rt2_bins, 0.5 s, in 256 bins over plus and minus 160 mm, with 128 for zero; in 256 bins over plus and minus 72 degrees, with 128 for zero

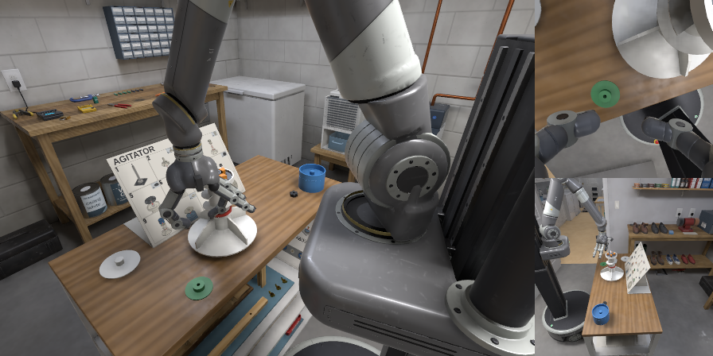R 452 -24 183, -1 -1 -100, -67 -74 1, 43, tips 0 -38 163, 30 122 159, 0 29 159, -30 123 158. Base. Camera 104 422 605, 31 -81 -49, -94 -35 -1

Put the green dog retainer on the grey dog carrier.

0 126 150 90 128 129 119 186 128 130 125 128 128 129 128 126 128 128 128 129 128 128 128
